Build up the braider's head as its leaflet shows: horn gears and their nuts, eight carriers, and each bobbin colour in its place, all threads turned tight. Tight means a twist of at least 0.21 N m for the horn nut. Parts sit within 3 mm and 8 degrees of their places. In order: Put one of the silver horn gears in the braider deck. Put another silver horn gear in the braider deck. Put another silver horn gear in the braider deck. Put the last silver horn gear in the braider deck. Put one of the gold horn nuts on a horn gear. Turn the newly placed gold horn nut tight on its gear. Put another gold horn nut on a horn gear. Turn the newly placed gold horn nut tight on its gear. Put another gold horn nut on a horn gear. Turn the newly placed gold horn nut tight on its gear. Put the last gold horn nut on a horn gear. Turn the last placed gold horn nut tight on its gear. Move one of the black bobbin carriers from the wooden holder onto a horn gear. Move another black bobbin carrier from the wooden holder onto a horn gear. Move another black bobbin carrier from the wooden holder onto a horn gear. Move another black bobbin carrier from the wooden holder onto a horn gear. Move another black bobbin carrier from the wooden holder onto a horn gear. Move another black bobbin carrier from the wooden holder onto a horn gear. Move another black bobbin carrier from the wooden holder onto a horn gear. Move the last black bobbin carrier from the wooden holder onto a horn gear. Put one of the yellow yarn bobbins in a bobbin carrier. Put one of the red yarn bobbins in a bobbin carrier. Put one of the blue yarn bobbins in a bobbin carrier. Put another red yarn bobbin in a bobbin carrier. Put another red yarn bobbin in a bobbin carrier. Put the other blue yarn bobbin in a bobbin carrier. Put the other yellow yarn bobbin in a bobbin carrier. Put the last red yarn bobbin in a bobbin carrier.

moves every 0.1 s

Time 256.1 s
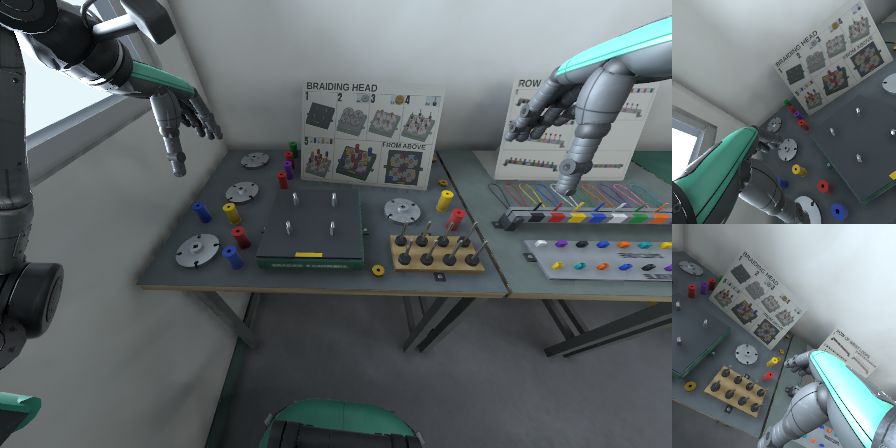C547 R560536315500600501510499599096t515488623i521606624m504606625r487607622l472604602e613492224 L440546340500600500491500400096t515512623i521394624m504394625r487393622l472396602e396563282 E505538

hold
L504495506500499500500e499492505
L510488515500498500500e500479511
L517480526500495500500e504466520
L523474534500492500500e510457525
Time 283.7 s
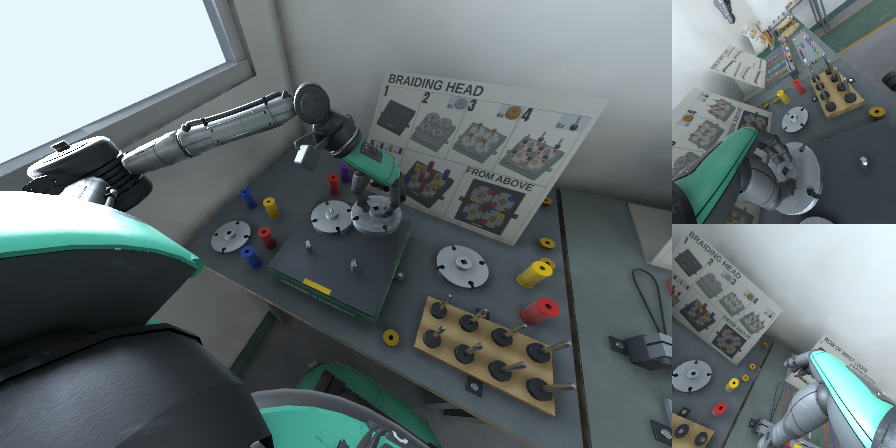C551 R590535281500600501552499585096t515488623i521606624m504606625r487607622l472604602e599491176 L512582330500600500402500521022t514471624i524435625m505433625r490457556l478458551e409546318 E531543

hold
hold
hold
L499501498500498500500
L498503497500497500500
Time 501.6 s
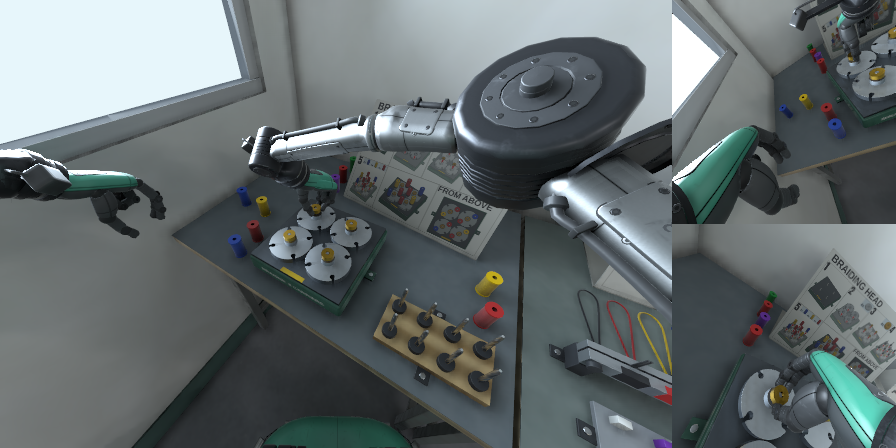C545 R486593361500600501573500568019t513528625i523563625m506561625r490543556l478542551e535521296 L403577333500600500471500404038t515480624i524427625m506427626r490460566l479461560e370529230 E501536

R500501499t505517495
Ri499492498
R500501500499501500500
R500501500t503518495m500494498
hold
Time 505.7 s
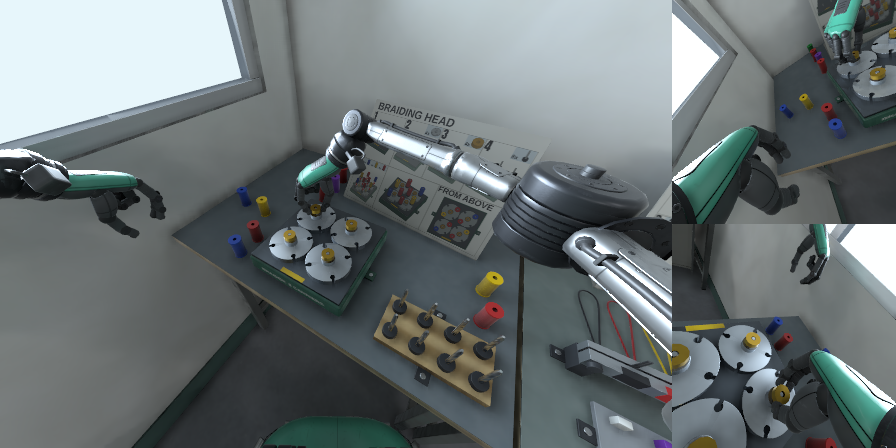C545 R486594362501600500400501506019t515530624i524565625m505563625r490540563l479540556e563543299 L403577333500600500471500404038t515480624i524427625m506427626r490460566l479461560e370529230 E501536

R500500499500546500500t502523492i498488496m500489495l500500498
R500500500500545500500t502525491i498487496m500488495r500500497l500500498
R500500500500544500500l500501498
R500500499500544500500t502524491i498488496r500501497l500501498e501484500
R499500499500547500500t502523491l500501498e492499502
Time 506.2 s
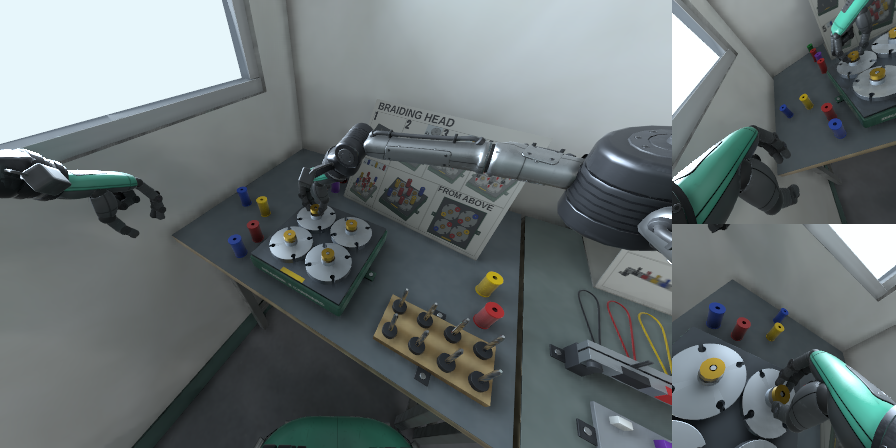C545 R486594362501600500427500569018t515530624i524564625m505563625r490540559l478541553e573533297 L403577333500600500471500404038t515480624i524427625m506427626r490460566l479461560e370529230 E501536

R499500500500552500500t502522492i498489496r500501498l500501498
R499500500500554500500t502521492m500489495
R500499501500555499500m500489496r499501499
R500499501500555499500
R500499501500555499500e449502502
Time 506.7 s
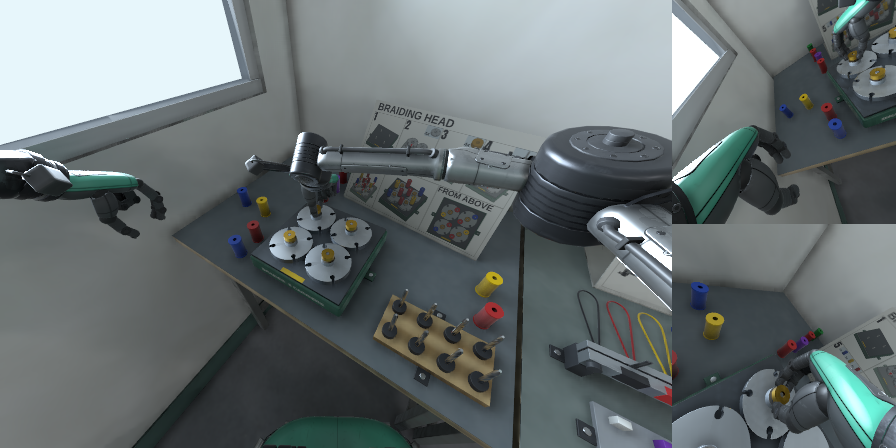C545 R486594362500600500517500599019t515530624i524563625m505563625r490542557l478542551e559534300 L403577333500600500471500404038t515480624i524427625m506427626r490460566l479461560e370529231 E501536

R500499501500555499500t503523492i498490497r500502499
R500499500500553499500e442514494
R500499499499536499500
R500499499499516500500
R500499499499504500500
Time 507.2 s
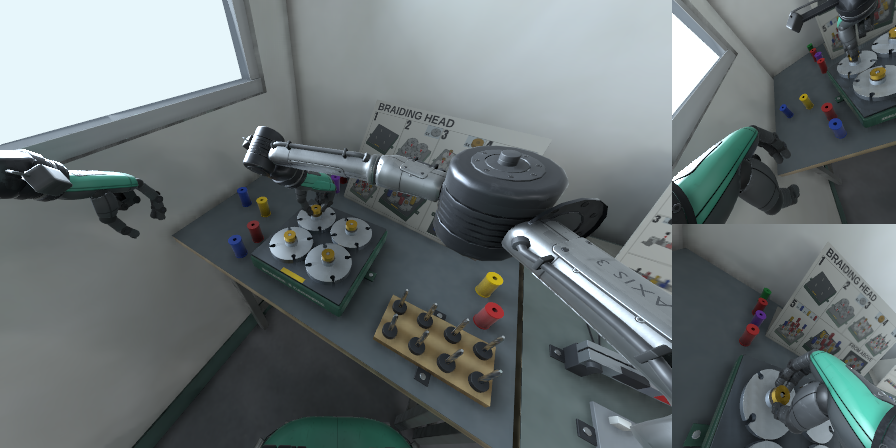C545 R486594362500600500576500565019t514530624i524563625m505563625r490543556l478542551e539538298 L403577333500600500471500404038t515480624i524427625m506427626r490460566l479461560e370529230 E501536

Rt503520493i498492497m501491496
Rt503518495i498493498m501492497
Rt501510498i499496499m500496499
R500499500500499500500t500501500i500499500m499499500
R500500500500497500500t500499500i501500500m499500500
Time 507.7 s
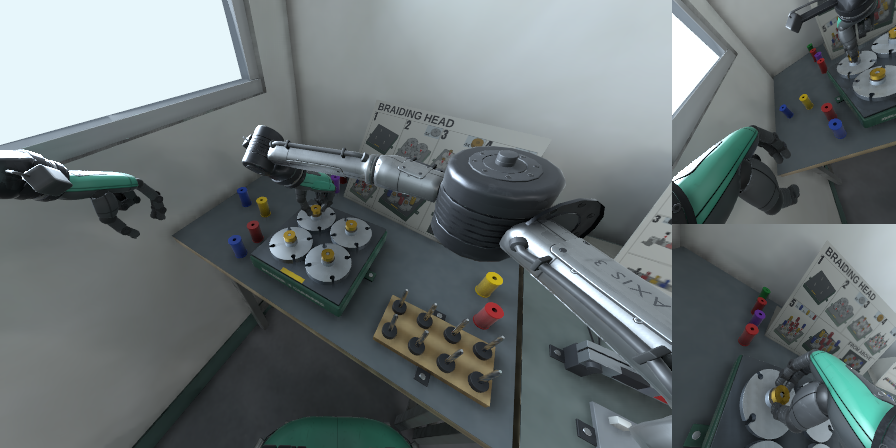C545 R486594362500600500576500565021t514528624i524564625m505564626r490543556l478542551e538538298 L403577333500600500471500404038t515480624i524427625m506427626r490460566l479461560e370529230 E501536

R500500500500496500500t500499500i500501500m500501500
R500500500500488500500t500498499i500502499m500502499
R500500500500470500500i500503500m500503500
R501500500500455501500t500495500i500506500m500507499r500499502l500499501
R502499499499448501500m501506500r500498506l501498505e553494503
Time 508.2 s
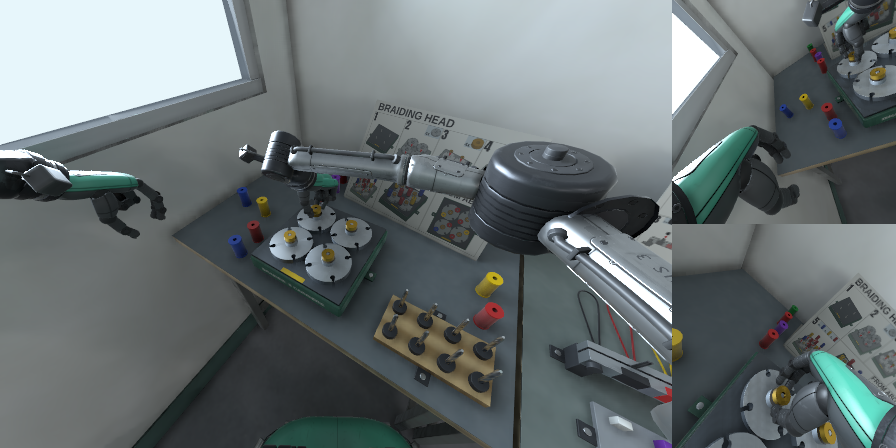C545 R486594362500600500547500588027t514526624i524568625m505568625r490543556l478542551e550537300 L403577333500600500471500404038t515480624i524427625m506427626r490460566l479461560e370529230 E501536

R501499499500447501500m501504500r500499504l500499504
R500500499500447501500r500498506l501498504
R500501499500446501500r500499505l501498503e539502494
R501500500500446501500l501499504
R501499500500448501500l500500502
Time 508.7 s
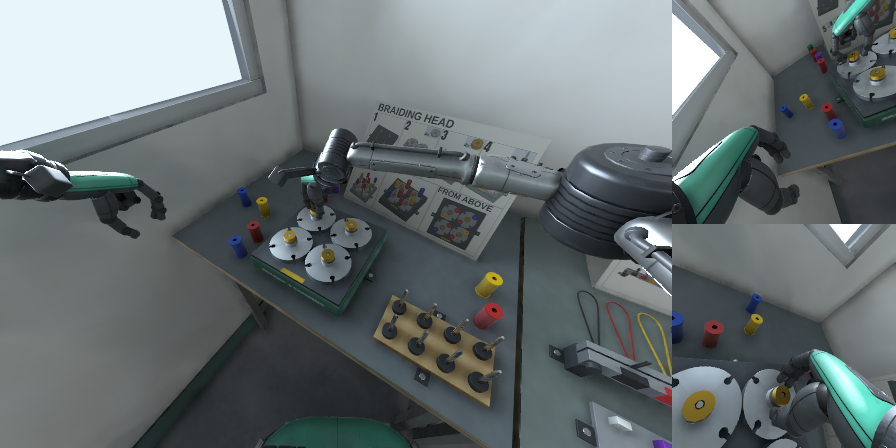C545 R486594362501600500450500587035t514522624i524571625m506572625r490541565l479539558e570537298 L403577334500600500471500404038t515480624i524427625m506427626r490460566l479461560e370529231 E501536

R501500500500451501500i499500500r500500501
R501500501500453501500l500500501
R501500501500454501500
R500500501499454501500
R500500501499453501500
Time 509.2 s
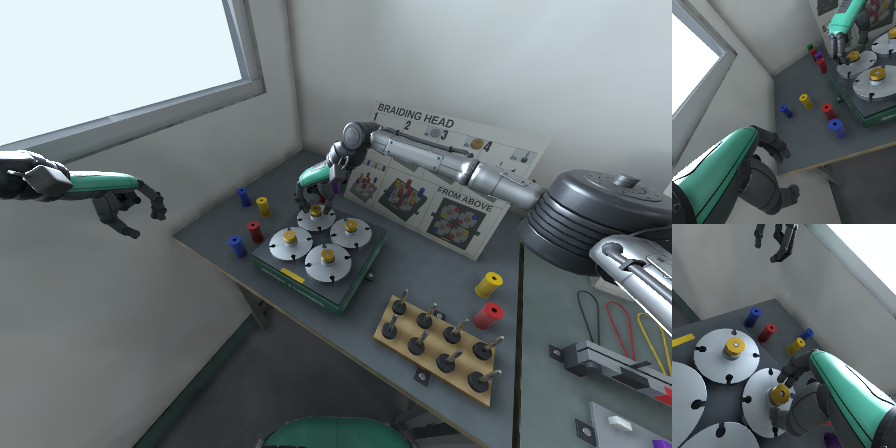C545 R486594362501600500403501524035t514522624i523572625m506572625r490540566l479539560e569544298 L403577334500600500471500404038t515480624i524427625m506427626r490460566l479461560e369529231 E501536

R500500501500452501500
R500499500501463501500
R499499499500481501500
hold
R501500499
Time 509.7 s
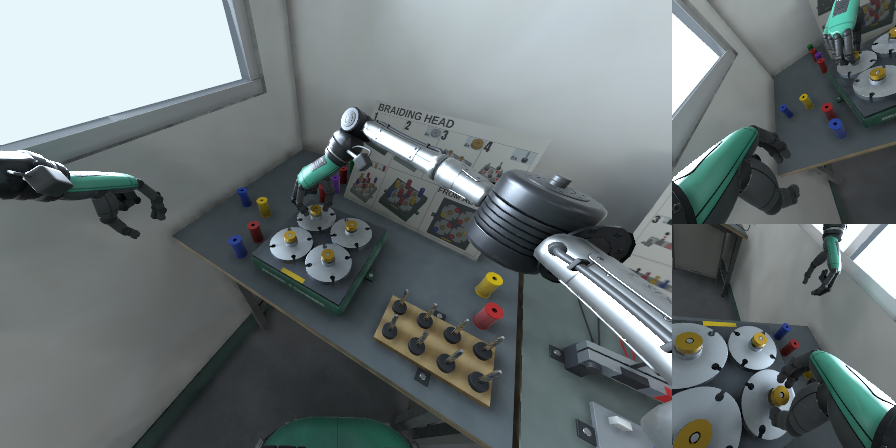C545 R486594362499600499402499482035t514522624i523572625m506572625r490540566l479539560e553545299 L403577334500600500471500404038t515480624i524427625m506427626r490460566l479461560e370529231 E501536

R501500500501500499500
hold
hold
Rt501503500i500497500m500496500
Rt501508500i500492500m500491500
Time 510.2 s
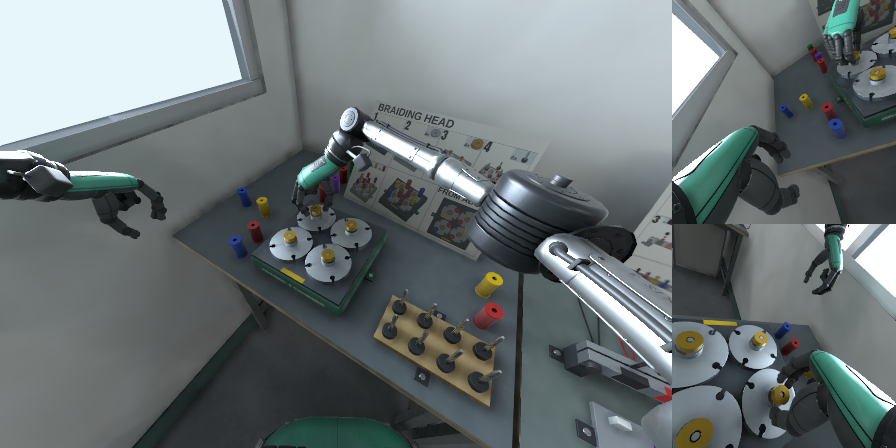C545 R486594362500600500402500482034t515523624i523571625m506571625r490540566l479539560e553545299 L403577334500600500471500404038t515480624i524427625m506427626r490460566l479461560e370529231 E501536

Rt501501500i500499500m500499500
Rt501509498i500496499m500496498r500500499l500501499
Rt501519494i499491497m500491496r500500497l501500497
Rt503530489i499485496m499485494l501500497
Rr500500497l501501497
